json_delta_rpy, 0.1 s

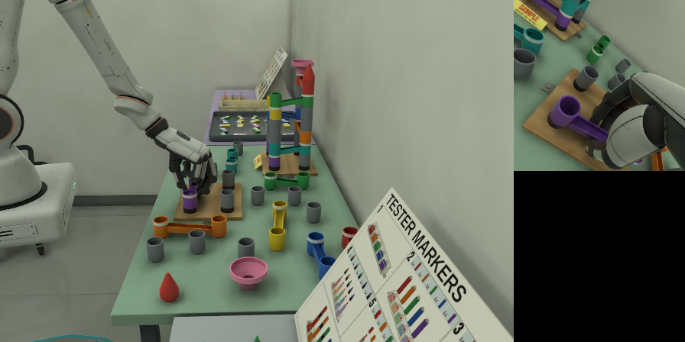R 492 118 42, 0 -2 -100, 97 -23 0, 18, tips 21 46 177, 34 86 178, 9 86 178, -14 61 79, -31 59 72. Base. Camera 360 -988 556, 26 89 -38, 96 -28 0

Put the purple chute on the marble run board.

{"arm": {"grip": 0.16, "thumb": {"thumb_x": 0.0, "thumb_y": -1.1, "thumb_z": 0.1}, "index": {"index_x": 0.2, "index_y": 1.6, "index_z": -0.1}, "middle": {"middle_x": 0.0, "middle_y": 1.6, "middle_z": 0.0}}}
